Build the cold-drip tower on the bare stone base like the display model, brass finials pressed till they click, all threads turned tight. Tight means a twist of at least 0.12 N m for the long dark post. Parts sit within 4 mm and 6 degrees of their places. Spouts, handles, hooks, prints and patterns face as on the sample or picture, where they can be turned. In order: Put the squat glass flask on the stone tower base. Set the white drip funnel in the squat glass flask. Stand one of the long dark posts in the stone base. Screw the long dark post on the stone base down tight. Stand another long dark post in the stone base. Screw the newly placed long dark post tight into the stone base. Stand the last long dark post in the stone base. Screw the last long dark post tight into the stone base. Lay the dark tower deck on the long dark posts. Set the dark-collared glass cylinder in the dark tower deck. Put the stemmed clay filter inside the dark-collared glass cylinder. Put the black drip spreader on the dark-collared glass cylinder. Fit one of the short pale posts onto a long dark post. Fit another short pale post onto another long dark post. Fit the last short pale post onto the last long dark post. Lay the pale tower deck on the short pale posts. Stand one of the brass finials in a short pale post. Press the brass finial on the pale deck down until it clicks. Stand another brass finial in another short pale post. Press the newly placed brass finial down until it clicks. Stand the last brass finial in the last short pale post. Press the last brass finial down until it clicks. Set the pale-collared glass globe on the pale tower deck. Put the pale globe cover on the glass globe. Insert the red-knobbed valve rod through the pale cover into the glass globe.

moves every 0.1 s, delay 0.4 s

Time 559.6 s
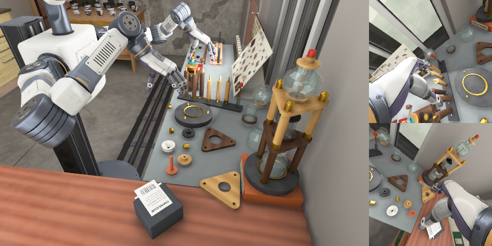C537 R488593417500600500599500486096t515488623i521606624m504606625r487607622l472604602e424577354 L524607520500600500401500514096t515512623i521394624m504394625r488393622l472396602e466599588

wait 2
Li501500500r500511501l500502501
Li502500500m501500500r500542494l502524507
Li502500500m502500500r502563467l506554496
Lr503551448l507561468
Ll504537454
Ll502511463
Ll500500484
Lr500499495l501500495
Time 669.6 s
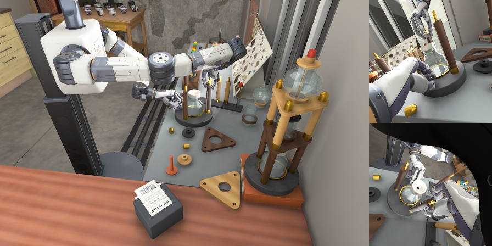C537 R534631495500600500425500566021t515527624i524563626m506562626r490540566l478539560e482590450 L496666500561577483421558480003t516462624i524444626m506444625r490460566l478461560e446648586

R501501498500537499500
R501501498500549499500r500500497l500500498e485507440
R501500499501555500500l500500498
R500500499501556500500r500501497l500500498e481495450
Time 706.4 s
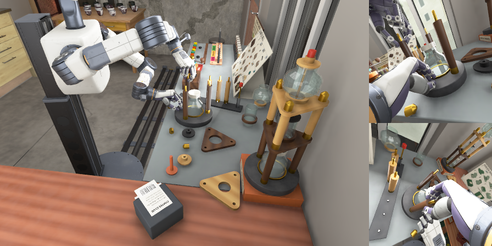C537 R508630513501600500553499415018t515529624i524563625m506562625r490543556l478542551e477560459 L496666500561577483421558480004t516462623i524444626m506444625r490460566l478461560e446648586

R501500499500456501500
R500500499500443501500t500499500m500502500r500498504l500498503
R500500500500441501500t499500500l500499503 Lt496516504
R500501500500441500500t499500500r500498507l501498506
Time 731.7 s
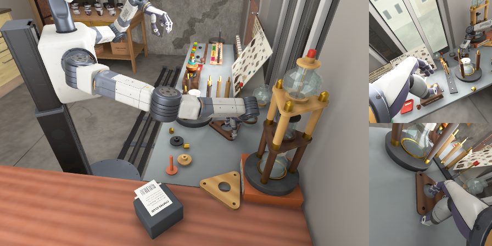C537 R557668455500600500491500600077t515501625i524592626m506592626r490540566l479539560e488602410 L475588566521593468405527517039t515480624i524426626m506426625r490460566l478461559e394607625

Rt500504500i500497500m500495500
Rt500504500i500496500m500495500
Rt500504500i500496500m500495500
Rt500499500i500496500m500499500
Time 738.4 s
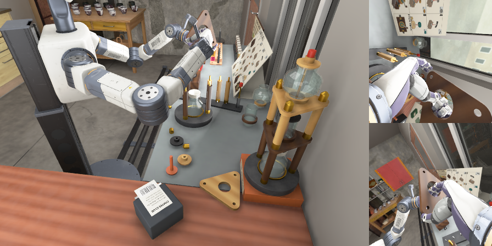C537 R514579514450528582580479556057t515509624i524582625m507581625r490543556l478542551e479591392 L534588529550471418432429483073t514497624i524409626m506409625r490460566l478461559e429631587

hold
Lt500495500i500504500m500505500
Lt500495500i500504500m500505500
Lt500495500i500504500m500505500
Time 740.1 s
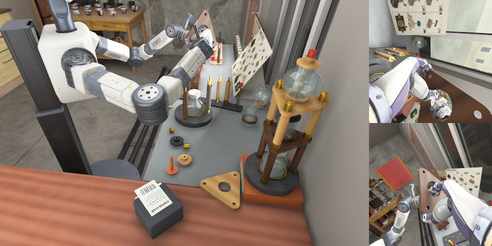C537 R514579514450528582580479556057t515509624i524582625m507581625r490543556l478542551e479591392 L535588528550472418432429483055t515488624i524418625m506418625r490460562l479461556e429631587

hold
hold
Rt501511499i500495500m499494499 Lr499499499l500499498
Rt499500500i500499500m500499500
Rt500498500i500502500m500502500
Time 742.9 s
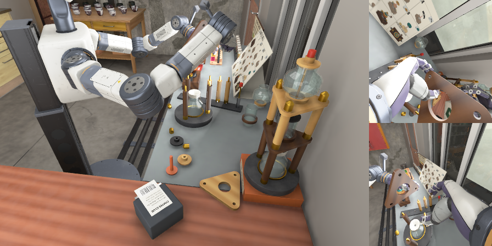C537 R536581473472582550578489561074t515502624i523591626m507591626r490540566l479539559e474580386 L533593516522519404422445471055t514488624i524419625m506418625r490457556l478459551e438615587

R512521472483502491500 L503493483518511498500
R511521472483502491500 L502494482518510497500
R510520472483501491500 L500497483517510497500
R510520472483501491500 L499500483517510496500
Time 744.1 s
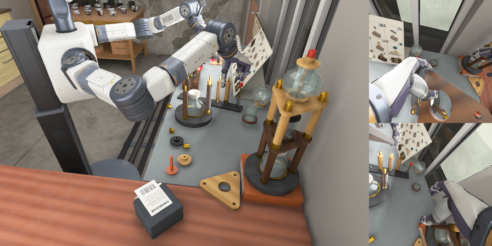C537 R548599444500600500580500560074t515502624i523591626m507591626r490540566l479539559e469580381 L532597499494577437406475479055t515488624i524419625m507419625r490457556l478458551e449584571

L498517494517510495500
L498517494517511495500t503477497i498512499
L498518495517511495500
L498518494517510495500
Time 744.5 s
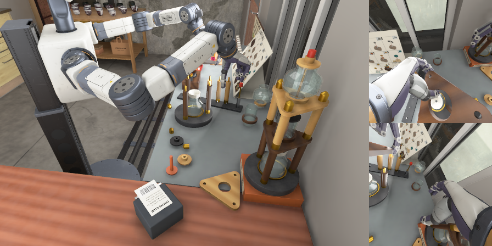C537 R548599444500600500580500560074t515502624i523591626m507591626r490540566l479539559e469579381 L531603497492590458402485488055t515488624i524419625m507419625r490457556l478458551e449575567

L498517495517510494500
L498517496517510494500
L499517497513509495500
L500515499507505497500
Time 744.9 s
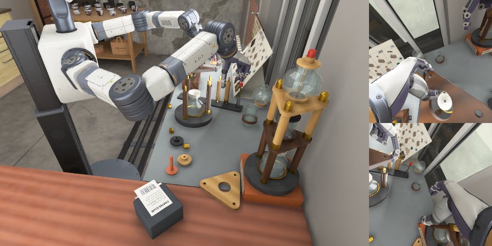C537 R548599444500600500580500560074t515502624i523591626m507591626r490540566l479539559e469579381 L531612495495599484400495501055t516489624i524419625m507419625r490457556l478458551e450574563

L500511500
hold
hold
hold
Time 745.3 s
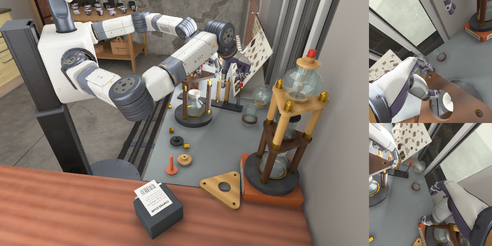C537 R548599444500600500580500560074t515502624i523591626m507591626r490540566l479539559e469579381 L531618495500600500401500511055t517489624i524419625m507419625r490457556l478458551e451575560

L500500500t500477497
L500502501500500502500
L501504501499500503500
L501506500
L500506500
L500506500
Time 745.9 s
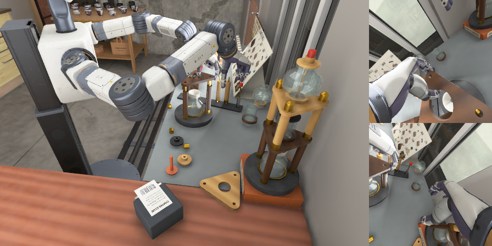C537 R548599444500600500580500560074t515502624i523591626m507591626r490540566l479539559e469579381 L530619495500600500401500511055t516489625i524419625m507419625r490457556l478458551e451575560

L500505500
L500506500
L500506500e500499500
L500507500
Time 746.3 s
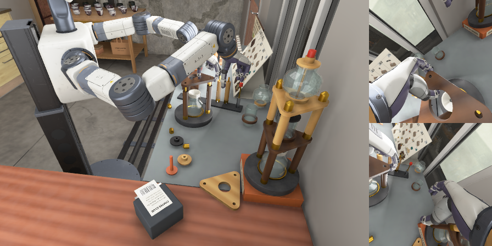C537 R548599444500600500580500560074t515502624i523591626m507591626r490540566l479539559e469579381 L531622495498600499401498511055t516489625i524419625m507419625r490457556l478458551e451577560

L500506500
L499506500
L500506500
L500506500
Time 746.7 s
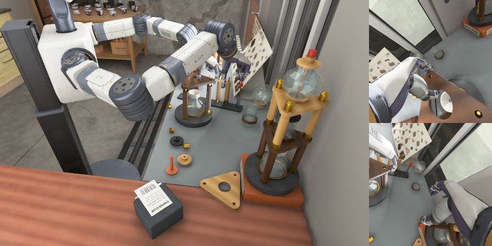C537 R548599444500600500580500560074t515502624i523591626m507591626r490540566l479539559e469579381 L531624495498600499401498511055t516489625i524419625m507419625r490457556l478458551e451577560

L500506500
L500505500
L500503500
hold
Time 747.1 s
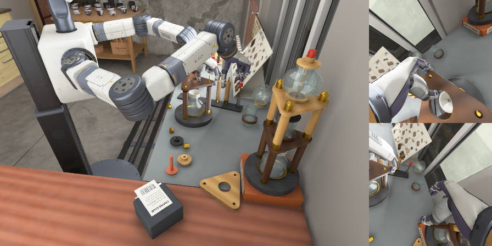C537 R548599444500600500580500560074t515502624i523591626m507591626r490540566l479539559e469579381 L531627495498600499401498511055t516489625i524419625m507419625r490457556l478458551e451579560

L500501500
hold
hold
Lt500488499i499506500m500505499
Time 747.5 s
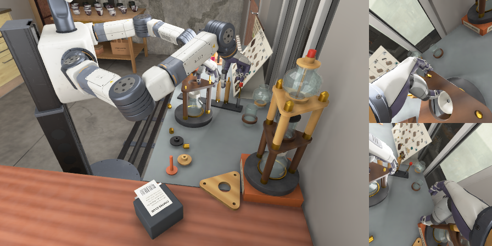C537 R548599444500600500580500560074t515502624i523591626m507591626r490540566l479539559e469579381 L531628495498600499401498511056t516490625i524419626m507419625r490457556l478458551e451579560

Lt500501500i500501500m500501500
Lt500502500i500498500m500498500
Lt500504500i500496500m500496500
Lt500506500i500492500m500492500r500501502l500501501
Lr500500504l501503503
Lt500503500r500501505l501502506
Lt499500500i500499500r500503505l501502505
R502502502 L500496500r500503504l500500502
R506507506500502500500 L500489500r500502503l500500502
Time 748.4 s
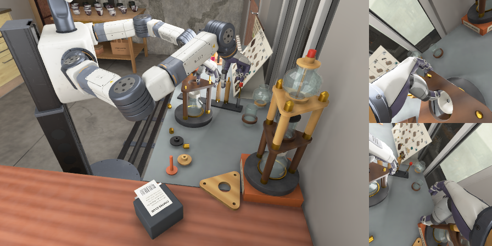C537 R548599444500600500580500560074t515502624i523591626m507591626r490540566l479539559e469579381 L531628495498600499401498511067t516495625i524413626m507413625r490457557l478459551e451580560

R514514513500503500500 L500480500r500500502
R523521522500505500500 L500472500r500500502
R531526529500505500500 L495469505t500489500i500511500m500512500r500499502l501500502
R535528534500506500500 L488472514
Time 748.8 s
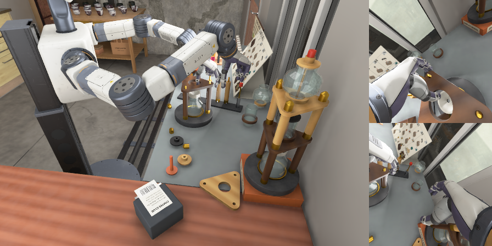C537 R548600445500600500580500560074t515502624i523591626m507591626r490540566l479539559e469579382 L531627495498600499401498511071t515496625i524410626m507410625r490460563l478461556e451579560

R535529535500506500500 L478478525t500490500i500510500m500510500e489482533
R535530536500506500500 L468483535t500497500
R535532534500506499500e524506541 L461488540t500498500
R534533532500506499500e521506542 L460493541i500503500m500502500
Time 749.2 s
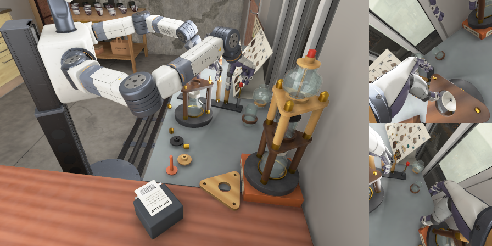C537 R560610455500600500584500554074t515502624i523591626m507591626r490540566l479539559e478580392 L529615497498600499401498511054t515488625i524419626m507419625r490460566l479461559e450573563

R532537530500506499500 L460496542t501491499i500506499m499505499r500500498l500500498
R529540528500506499500 L460498542t500499500i500500499m499500500r500501500l500500501
R524542522500506499500 L460499542i500498500m500498500l500500501
R516540515500506499500 L459500542r500500501e464501544
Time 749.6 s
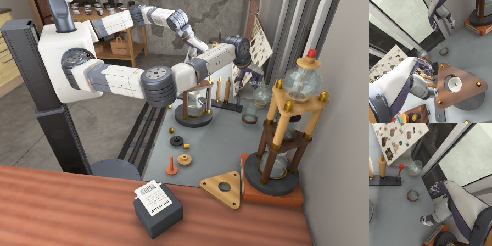C537 R574622469499600500589500546074t515502624i523591626m507591626r490540566l479539559e488582408 L515610512499600499401499511046t515484625i524423626m507423625r490460566l479461559e442568583

R509532507 L459501542e461501542
R503522503500502500500 L459500541
R501511501 L459500541
R500506500 L460501541
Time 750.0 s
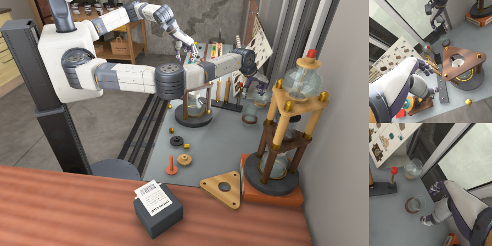C537 R584638478500600500592500539074t515502624i523591626m507591626r490540566l479539559e493589423 L499609528498600499401499511045t515483625i524423625m506423625r490460566l479461560e429569602

L463501539
L469500533e458505523
L476499524e466502516
L485499516
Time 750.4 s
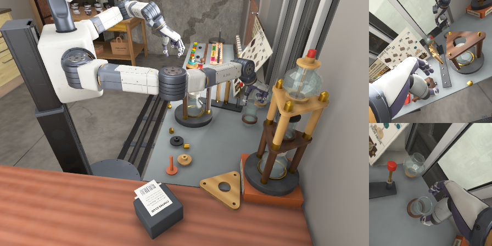C537 R585645479500600500593500537074t515502624i523591626m507591626r490540566l479539559e493592425 L484609543498600499401499511045t515483625i524423626m506423625r490460566l479461560e412571617

R500500499 L492500509
L497500504
hold
hold
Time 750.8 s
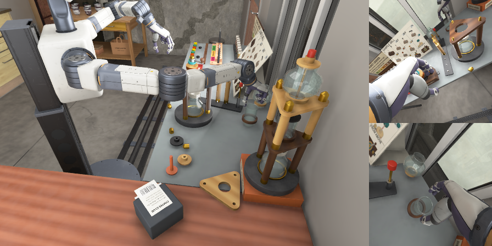C537 R585645479500600500593500537074t515502624i523591626m507591626r490540566l479539559e493592425 L472609555498600499401499511045t515483625i524423626m506423625r490460566l479461560e398573624

hold
R500504500
R500508500
R500514500
R500517500t500506500i500496500m500495500
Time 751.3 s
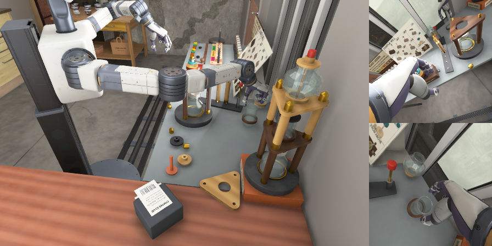C537 R585645479500600500593500537074t515502624i523591626m507591626r490540566l479539559e493592425 L471609557498600499401498511045t515483625i524423626m506423625r490460566l479461560e396573625

R500517500
R500512500i500496500m500495500e501502502
R500506501t500505500i500496500m500495500
Rt500505500i500496500m500495500
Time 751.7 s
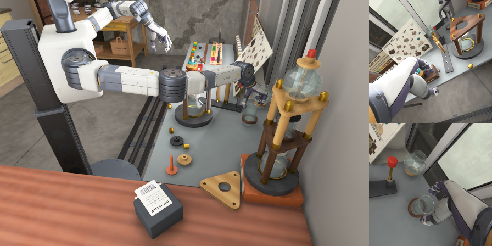C537 R585649479500600500593500537072t515503624i523590626m507590626r490540566l479539559e493594425 L471609557498600499401498511045t515483625i524423626m506423625r490460566l479461560e396573625

Rt500505500i500496500m500495500
Rt500504500i500495500m500495500
Rt500499500i500495500m500499500
Ri500495500
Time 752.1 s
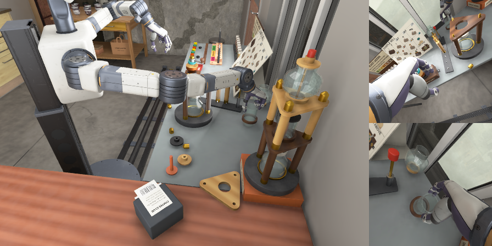C537 R585653479500600500593500537058t515510624i523585626m507583626r490540566l479539559e493595426 L471609557498600499401498511045t515483625i524423626m506423625r490460566l479461560e396574625

Rt500503500i500499500m500498499
Rt501511500i500498500m500495499r500500499l500500499
Rt501517498i500495499m500492498r500500497l500500497
R500496500t501517498i500493499l501500497
R500490500t501517498i499492499m500491498r500500497
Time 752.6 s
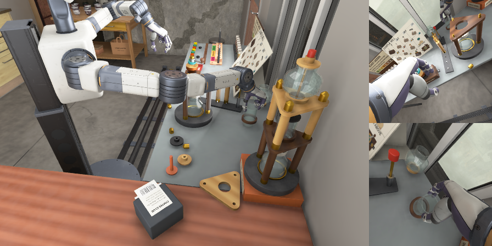C537 R585653479500600500593500537055t515510624i523580626m506581625r490540566l479539559e493595426 L471609557498600499401498511045t515483625i524423626m506423625r490460566l479461560e396574625

R500477500m500490498r500500497l501501498
R498463500500498499500l500500498
R494450501500497499500i499491499r500500497l500500498
R489446502500496500500m500492499l500500498
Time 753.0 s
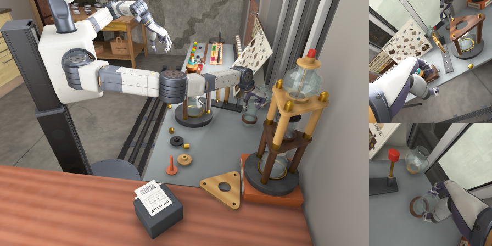C537 R585651479500600500593500537052t515513624i524580625m507580625r490540563l479539556e493594425 L471609557498600499401498511045t515483625i524423626m506423625r490460566l479461560e396574625

R484446504500496501500r500501497l500501498e496473489
R479448505500496500500
R474450507500496500500
R468454508500496500500i499492499r500501498l500501499
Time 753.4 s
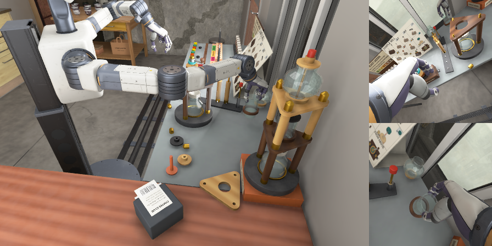C537 R583634479500600500591500541051t515513625i524580625m507579625r490540559l479540554e493587422 L471609557498600499401498511045t515483625i524423626m506423625r490460566l479461560e396574625

R463458509500496501500
R459463509500496501500
R456467511500496501500r499501499l500501499
R453471512500496500500e491485484
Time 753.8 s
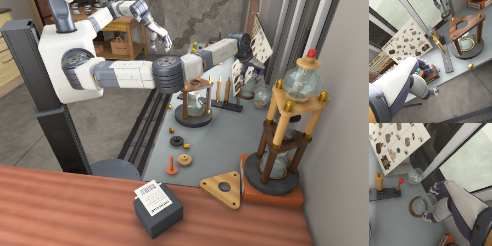C537 R571612483501600500589499546051t515513625i524580625m507579625r490542557l478541552e490578416 L471609557498600499401498511045t515483625i524423626m506423625r490460566l479461560e396573625

R450476512500496500500e491486485
R449482512500496501500e492489487
R448486513500497501500e492492488
R447490514500496501500
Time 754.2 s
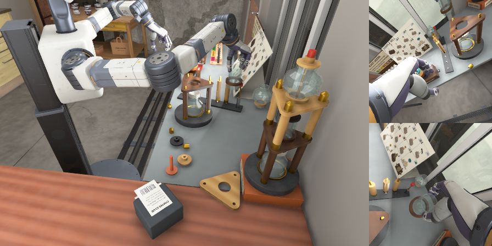C537 R553599487501600500586499551051t515513625i524580625m507579625r490542556l478542551e486572409 L471609557498600499401498511045t515483625i524423626m506423625r490460566l479461560e396573625

R447495513500496501500
R450501512500496501500
R458506510500496501500
R469512508500496501500
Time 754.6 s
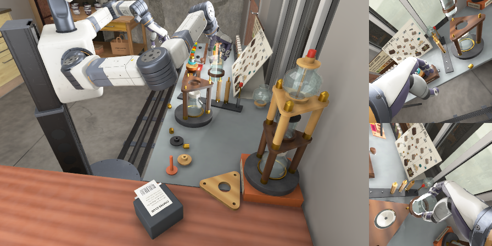C537 R532594492501600500583500555051t515513625i524580625m507579625r490542556l478542551e483568404 L471609557498600499401498511045t515483625i524423626m506423625r490460566l479461560e396573625

R482514505
R493514502
R499510500
hold
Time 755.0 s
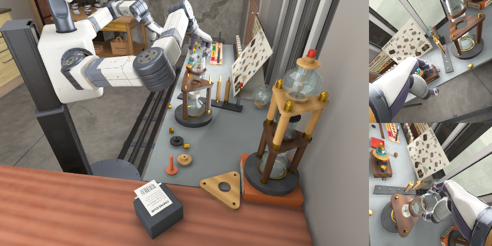C537 R517597496500600500581500559051t515513625i524580625m507579626r490542556l478542551e482569401 L471609557498600499401498511045t515483625i524423626m506423625r490460566l479461560e396573625

hold
hold
hold
R501500500
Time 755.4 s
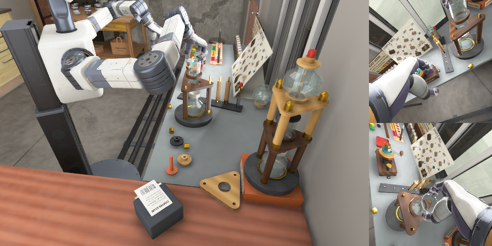C537 R515601496500600500580500560051t515513625i524580625m507579626r490542556l478542551e482570401 L471609557498600499401498511045t515483625i524423626m506423625r490460566l479461560e396573625

R502501500
R502503500
R500504500
R500505500
R500506500e499499499
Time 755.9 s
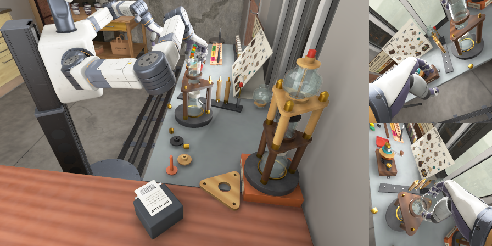C537 R516601496500600500580500560051t515513625i524580625m507579626r490542556l478542551e482570401 L471609557498600499401498511045t515483625i524423626m506423625r490460566l479461560e396573625

R500506500
R499506500
R499505500500500499500
R500505500
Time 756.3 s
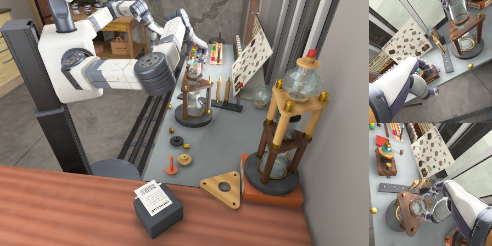C537 R516603496500600500580500560051t515513625i524580625m507579626r490542556l478542551e482571401 L471609557498600499401498511045t515483625i524423626m506423625r490460566l479461560e396573625

R500506500
R500506500
R500506500
R500505500
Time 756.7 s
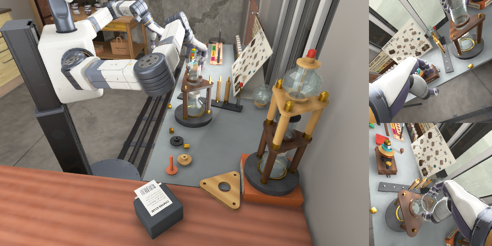C537 R516606496501600500580500560051t515513625i524580625m507579626r490542556l478542551e482572400 L471609557498600499401498511045t515483625i524423626m506423625r490460566l479461560e396573625

R499505500
R500503500
R500501500
hold
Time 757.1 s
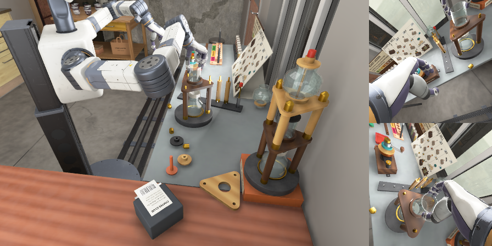C537 R516608496501600500580500560051t515513625i524580625m507579626r490542556l478542551e482573400 L471609557498600499401498511045t515483625i524423626m506423625r490460566l479461560e396573625

hold
R500501500t500508499i500496500m500496499
Rt501500500i500500501m500499500
Rt500498500i500502500m500502500
Rt500496500i500504500m500504500
Rt500493500i500508499m500509500r500499502l500499501
Ri500506500r500498506l501498505
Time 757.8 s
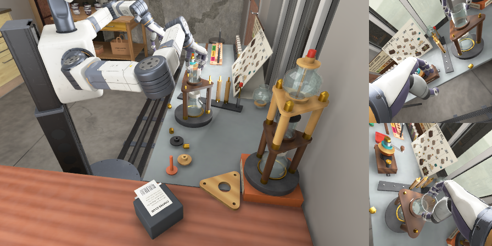C537 R516609496501600500580500560053t516512624i524581626m507580626r490542556l478542551e482573400 L471609557498600499401498511045t515483625i524423626m506423625r490460566l479461560e396573625

Rt500496500m500504500r500499505l500499503
Rl501498505
R500498500r500500502l501499504
R500494500r500500502
R500488500t500501500r500500502
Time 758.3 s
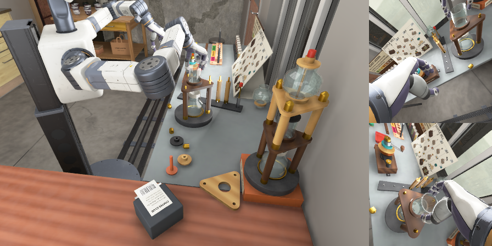C537 R516609496501600500580500560068t515505625i524588625m507588626r490541559l478540554e482573400 L471609557498600499401498511045t515483625i524423626m506423625r490460566l479461560e396573625

R499483500r500500502l500500502
R500482500r500500502
R500486500r500500502
R500493500
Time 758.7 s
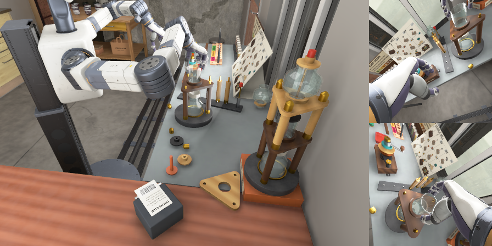C537 R516608496501600500580500560069t515505624i524588626m507588626r490541563l479539558e482572400 L471609557498600499401498511045t515483625i524423626m506423625r490460566l479461560e396573625

R500497500r500499501
hold
hold
hold
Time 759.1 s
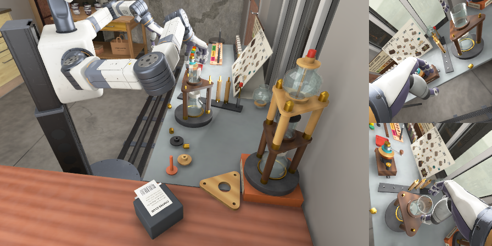C537 R516602496501600500580500560068t515505624i524588626m507588626r490541565l478539560e482570401 L471609557498600499401498511045t515483625i524423626m506423625r490460566l479461560e396573625

R500498500e499495499 L500498500
R500492500e499490499 L500492500e500492500
R500484500e499483499 L500483500e500484500
R500476500e500479500 L500476500e500479500
R500474500e500477500 L500474500e500477500
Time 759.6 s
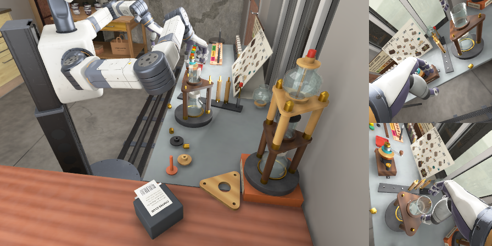C537 R516602496501600500580500560068t515505624i524588626m507588626r490540566l478539560e482570401 L471609557498600499401498511045t515483625i524423626m506423625r490460566l479461560e396573625

R500475500e500478500 L500476500e500477500
R500478500e500478500 L500477500e500477500
R500479500e500478499 L500479500e500478500
R500479500e500478499 L500478500e500478500
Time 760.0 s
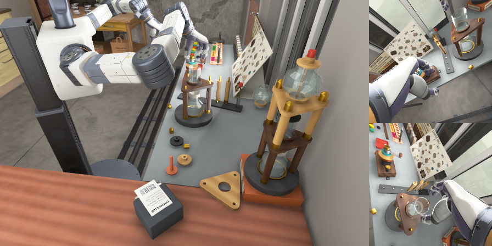C537 R516594496501600500580500560068t515505624i524588626m507588626r490540566l478539560e482562401 L471602557498600499401498511045t515483625i524423626m506423625r490460566l479461560e396566625

R500480500e500479499 L500480500e500479500
R500486500e500482499 L500485500e500482501
hold
hold
